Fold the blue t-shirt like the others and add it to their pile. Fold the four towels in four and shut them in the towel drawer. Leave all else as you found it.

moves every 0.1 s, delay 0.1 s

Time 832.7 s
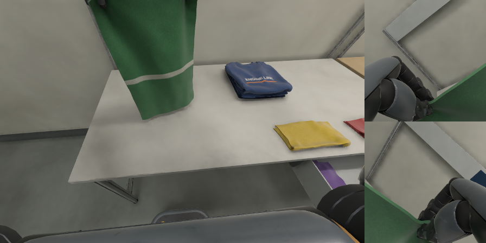C553 R502520376491597523462475589000t514539624i524550625m506552626r487548621e587503293 L452519356492597523534525409000t515458623i524450625m506448625r487453621e393514274 E495552

R483500514502492501500e487500509 L489500503501493501500
R482500514502492501500 L489499503502493501500
R482499514502492501500 L489499502502493501500
R482499514502492501500 L489500503501493500500
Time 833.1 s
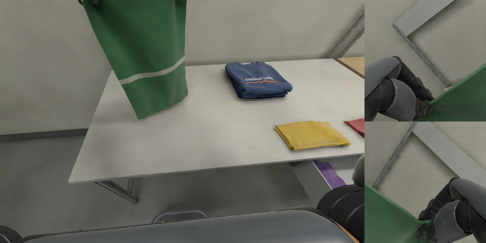C553 R494519382487596524453473584000t514539624i524550625m506552626r487548621e581504298 L447519357488596525542528414000t515458623i524450625m506448625r487453621e393514274 E495552

R482500515502492501500 L489500504501493500500
R483500515501492501500 L490500504501493501500
R482500514501492501500 L490500504501492501500
R482501513502493501500 L490501504501493501500
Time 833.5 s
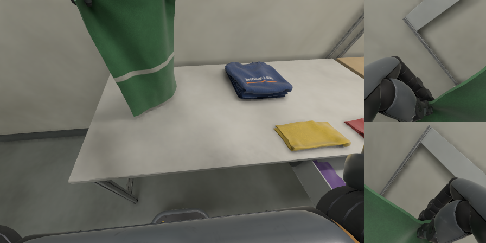C553 R486519389483596523443471577000t514539624i524550625m506552626r487548621e573506303 L443519359485596525551529419000t515458623i524450625m506448625r487453621e394514275 E495552

R482501513502493501500 L490502504502494501500
R482503514501494501500 L489503504502493502500
R482504514501494502500 L489504504501493502500
R482505514502494501500 L490505505501493501500
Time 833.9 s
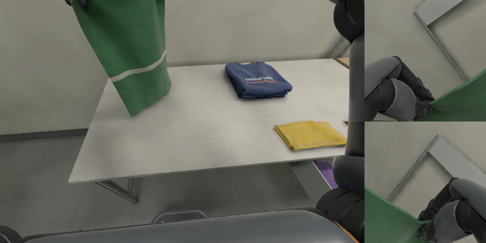C553 R477520395479595523436469570000t514539624i524549625m506552626r487548621e564510308 L438520361480595525559532426000t515458623i524450625m506449625r487453621e394515276 E495552

R482505513502494501500 L490505506501493501500
R483505512501494501500 L491505505501494501500
R485505510501495501500 L492505504501495501500
R488504508501496501500 L494503503501496501500
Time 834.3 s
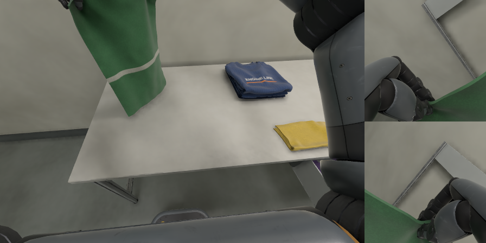C553 R470523400476594522430467563000t514539624i524549625m506552626r487548621e553514311 L433523363477594525565534432000t515458623i524450625m506449624r487453621e394516277 E495552

R492502505501497501500 L496502502501497500500
R497500502 L498501501
L500500500500499500500
R501499500
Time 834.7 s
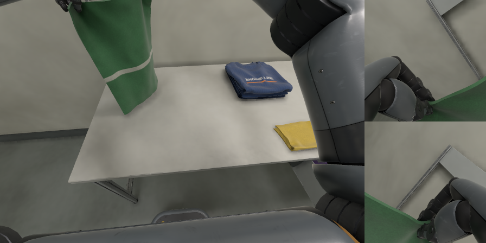C553 R467524402474594522428466560000t514539624i524549625m506552626r487548621e549516311 L432524364476594525567534434000t515458623i524450625m506449624r487453621e395516277 E495552

hold
R502501498 L502501498
R504503496e513497499 L505503495e500497498
R508506493e520497499 L508506492
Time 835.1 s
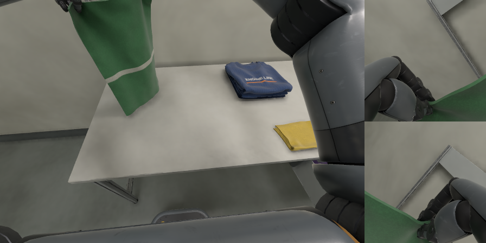C553 R467524402474594523428465560000t514539624i524549625m506552626r487548621e552515311 L432524364476594524567534435000t515458623i524450625m506449624r487453621e395516277 E495552

R511507490e525498498 L511507490
R513508488 L513509489e500497498
R514509488 L514509488e502492496
R514510487 L513509487e502490495
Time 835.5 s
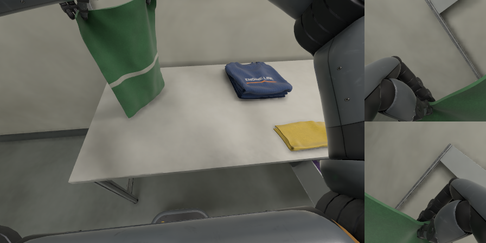C553 R472528398474594523428465561000t514539624i524549625m506552626r487548621e563515310 L437528359476594525567535435000t515458623i524450625m506449624r487453621e395514276 E495552

R514508486500499500500 L514508487e503489495
R514507486 L514508487e504488495
R514508487 L515508487e505488496
R514509487 L515508487e505488496
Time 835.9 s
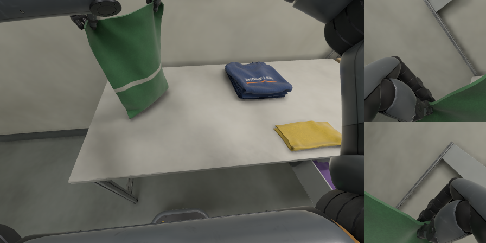C553 R478532392474594523428465560000t514539624i524549625m506552626r487548621e574515307 L443532354475594525567535435000t515458623i524450625m506449624r487453621e396509274 E495552

R514509487 L515508487499500499500e505488496
R515508487 L514508487e506488496
R514508487499500499500 L514508487499500499500e507488496
R514508487 L514508487e508488496
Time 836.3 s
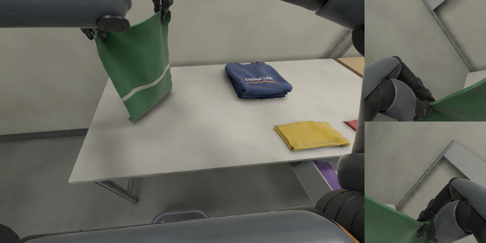C553 R484536386474594522428466560000t514539624i524549625m506552626r487548621e583515304 L449536348476594524567534434000t515458623i524450625m506449625r487453621e399504272 E495552

R514508487499500499500 L514508487499499499500e509487496
R514509488 L514508487e509487497
R514509488499499499500 L515509487499500499500e509487496
R514509487 L514509487e510486496
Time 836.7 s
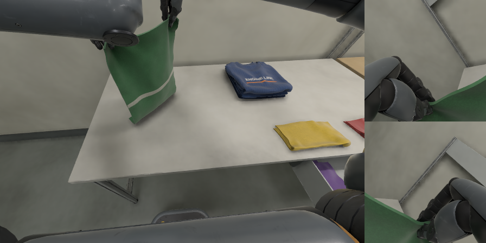C553 R491540381475594522428467561000t514539624i524549625m506552626r487548621e590516300 L456539342477595523568532434000t515458623i524450625m506449625r487453621e403498271 E495552

R514509487499500499500 L514508487499500499500e511487496
R513509488 L514508488e510491499
R513510488499500499500 L514510488499500499500e509494502
R513510488 L513510488e510492501
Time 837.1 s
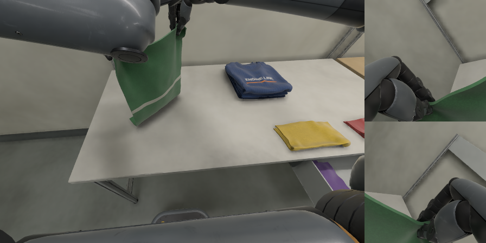C553 R497544375476595521427468561000t514539624i524549625m506552626r487548621e597516295 L462544337478595522568531434000t515457623i524450625m506449625r487453621e407494270 E495552

R513510488499500499500 L513510488e512489498
R513510488 L514510488499500499500e512491500
R514510488499500499500 L514510488e511495503
R513511488 L513511488
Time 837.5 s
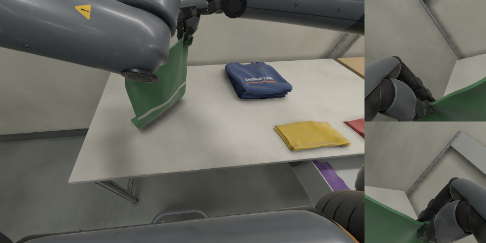C553 R503549370477595520427470562000t514539624i524549625m506552626r487548621e603518290 L468549331479596521568530433000t515457623i524450625m506449625r487453621e412491270 E495552

R513512488499499499500 L512511488499500499500
R512511489 L511510489e512493500
R510509491500500499500 L510509491e515489496
R508507493 L508507492499499500500e512492498
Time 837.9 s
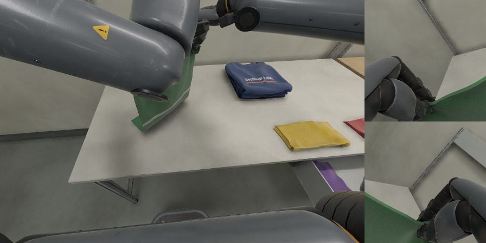C553 R508553365478596519427471561000t514539624i524549625m506552626r487548621e608519285 L473553326480596521568529433000t515457623i524450625m506449625r487453621e417488270 E495552

R505505495499500499500 L506505494e507497500
R502503498 Le503499501
R500501499 L500501500
hold
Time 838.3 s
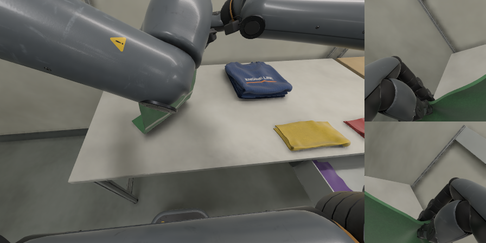C553 R510555363479596518426472562000t514539624i524549625m506552626r487548621e608519284 L475555325480596520569528433000t515457623i524450625m506449625r487453621e419487271 E495552

hold
hold
hold
hold
